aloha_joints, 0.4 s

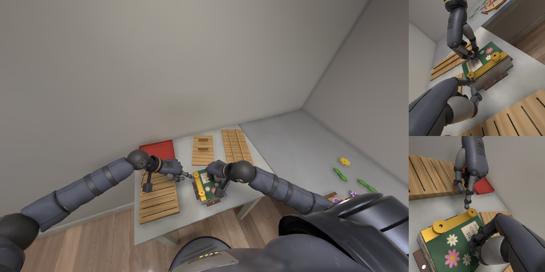R joints -1 42 -31 132 22 -68 22, 378 -150 66, 1 1 -100, 88 47 1, 0, tips 16 43 124, 23 50 125, 7 48 124, -10 43 56, -22 42 51. L joints 53 32 -78 99 77 -54 -32, 435 13 62, 0 1 -100, 0 100 1, 0, tips 33 -78 95, 30 -121 117, 6 -40 64, -10 -38 58, -22 -37 54. Torso joints 810. Base. Camera 125 -23 671, 64 -21 -74, -31 -95 0
[0.926, 0.567, -1.365, 1.734, 1.336, -0.939, -0.553, 0.00, 0.033, -0.078, 0.095, 0.030, -0.121, 0.117, 0.006, -0.040, 0.064, -0.010, -0.038, 0.058, -0.022, -0.037, 0.054, -0.023, 0.731, -0.547, 2.298, 0.375, -1.178, 0.384, 0.00, 0.016, 0.043, 0.124, 0.023, 0.050, 0.125, 0.007, 0.048, 0.124, -0.010, 0.043, 0.056, -0.022, 0.042, 0.051, 0.810, 0.000, 0.000, 0.000]

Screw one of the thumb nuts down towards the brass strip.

[0.923, 0.587, -1.355, 1.745, 1.353, -0.937, -0.567, 0.00, 0.033, -0.078, 0.095, 0.029, -0.120, 0.115, 0.006, -0.040, 0.064, -0.010, -0.038, 0.059, -0.022, -0.037, 0.054, -0.026, 0.732, -0.549, 2.287, 0.374, -1.174, 0.380, 0.00, 0.017, 0.055, 0.119, 0.022, 0.044, 0.123, 0.006, 0.043, 0.121, -0.010, 0.043, 0.055, -0.022, 0.042, 0.051, 0.810, 0.000, 0.000, 0.000]
